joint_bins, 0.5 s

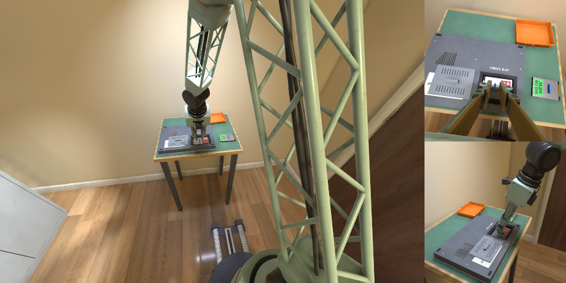R joints -17 28 122 -31 12 46, 738 184 65, 34 0 -94, 0 -100 0, 24. Torso joints 41. Camera 63 198 628, 73 -10 -67, -14 -99 0

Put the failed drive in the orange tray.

128 132 129 113 124 143 34 128
